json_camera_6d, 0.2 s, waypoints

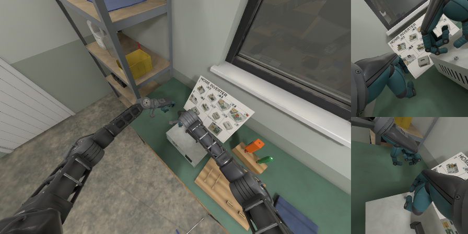R 27 38 772, -9 58 81, -3 -81 58, 4, tips 18 33 106, 18 61 108, 6 43 74, -10 40 66. L -35 -60 840, 29 34 89, -82 58 5, 14, tips 17 -26 106, 17 -68 107, 6 -43 74, -10 -40 66. Base. Head 11 59. Camera 827, 0 -52 -86
{"right": {"position": [0.027, 0.038, 0.772], "rotation": [-0.996, -0.028, -0.089, -0.029, -0.813, 0.582], "gripper": 0.004, "thumb": [0.018, 0.033, 0.106], "index": [0.018, 0.061, 0.108], "middle": [0.006, 0.043, 0.074], "ring": [-0.010, 0.040, 0.066]}, "left": {"position": [-0.035, -0.060, 0.840], "rotation": [0.499, 0.743, -0.446, -0.815, 0.577, 0.050], "gripper": 0.014, "thumb": [0.017, -0.026, 0.106], "index": [0.017, -0.068, 0.107], "middle": [0.006, -0.043, 0.074], "ring": [-0.010, -0.040, 0.066]}, "base": [0.000, 0.000, 0.000], "head": [0.199, 1.028]}

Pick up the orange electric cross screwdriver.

{"right": {"position": [0.027, 0.033, 0.764], "rotation": [-0.996, -0.027, -0.087, -0.028, -0.812, 0.582], "gripper": 0.004, "thumb": [0.018, 0.033, 0.106], "index": [0.018, 0.060, 0.107], "middle": [0.006, 0.043, 0.074], "ring": [-0.010, 0.041, 0.066]}, "left": {"position": [-0.035, -0.060, 0.840], "rotation": [0.499, 0.743, -0.446, -0.815, 0.577, 0.049], "gripper": 0.014, "thumb": [0.017, -0.026, 0.106], "index": [0.017, -0.068, 0.107], "middle": [0.006, -0.043, 0.074], "ring": [-0.010, -0.040, 0.065]}, "base": [0.000, 0.000, 0.000], "head": [0.200, 1.028]}
